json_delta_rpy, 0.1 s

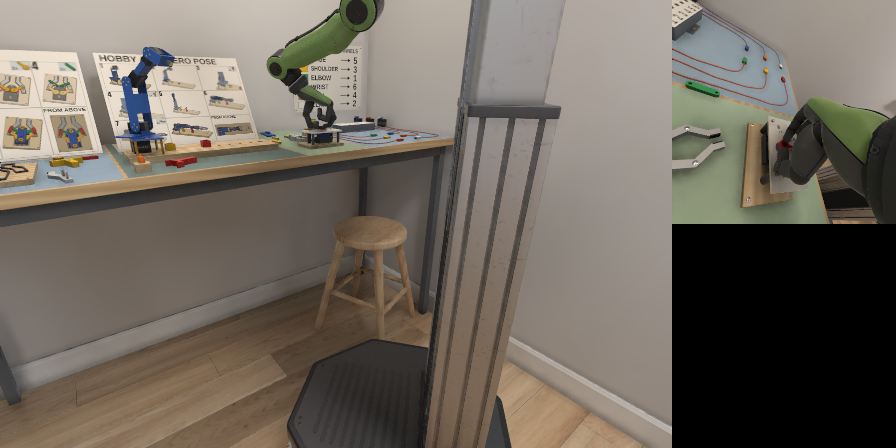R 321 -447 850, -6 -2 -100, -91 -42 6, 3, tips 17 33 107, 18 58 108, 6 45 63, -10 43 56. Base. Camera -12 661 990, 23 -90 -37, -97 -25 0

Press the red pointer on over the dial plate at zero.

{"arm": {"grip": 0.03, "thumb": {"thumb_x": 0.0, "thumb_y": -2.0, "thumb_z": 0.5}, "index": {"index_x": -0.5, "index_y": 2.0, "index_z": 1.0}}}
